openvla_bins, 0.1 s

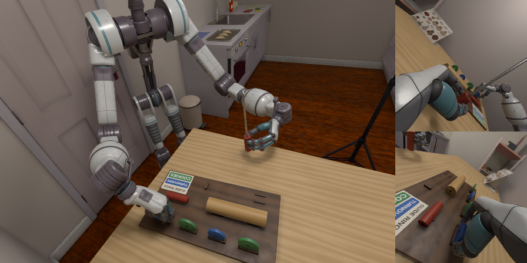R -136 314 779, 11 76 64, 94 14 -33, 34, tips 22 20 153, 21 94 154, 9 54 82. L 232 37 942, -95 32 1, -20 -62 76, 23, tips 21 -36 153, 29 -79 155, 5 -80 155. Base. Camera 773, -11 -76 -64

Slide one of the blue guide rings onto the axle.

128 127 127 128 128 128 41 128 128 128 128 128 128 128 128 128 128 128 128 128 128 128 18 128 128 128 128 128 128 128 128 128 128 128 128
